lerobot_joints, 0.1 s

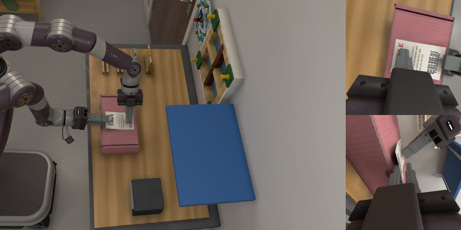R joints -46 25 64 83 43 -76 -96, 490 41 952, 99 7 -15, 15 2 99, 14. L joints -2 44 28 54 -140 -57 73, 583 53 951, 5 -54 -84, -100 -8 0, 0. Torso joints 715. Base. Camera 489 -639 2265, 18 47 -86, 98 -3 19
{"right_j1.pos": -45.7, "right_j2.pos": 25.2, "right_j3.pos": 63.9, "right_j4.pos": 83.1, "right_j5.pos": 42.7, "right_j6.pos": -75.6, "right_j7.pos": -96.2, "right_grip.pos": 15, "left_j1.pos": -1.8, "left_j2.pos": 44.0, "left_j3.pos": 27.6, "left_j4.pos": 54.2, "left_j5.pos": -140.0, "left_j6.pos": -57.2, "left_j7.pos": 73.4, "left_grip.pos": 0, "t1.pos": 714.9, "forward.pos": 0.0, "left.pos": 0.0, "turn_left.pos": 0.0}

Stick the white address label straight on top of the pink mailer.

{"right_j1.pos": -46.8, "right_j2.pos": 24.0, "right_j3.pos": 64.5, "right_j4.pos": 84.6, "right_j5.pos": 43.7, "right_j6.pos": -76.4, "right_j7.pos": -95.6, "right_grip.pos": 15, "left_j1.pos": -1.8, "left_j2.pos": 44.0, "left_j3.pos": 27.7, "left_j4.pos": 54.2, "left_j5.pos": -139.9, "left_j6.pos": -57.0, "left_j7.pos": 73.3, "left_grip.pos": 0, "t1.pos": 714.8, "forward.pos": 0.1, "left.pos": 0.0, "turn_left.pos": 0.0}
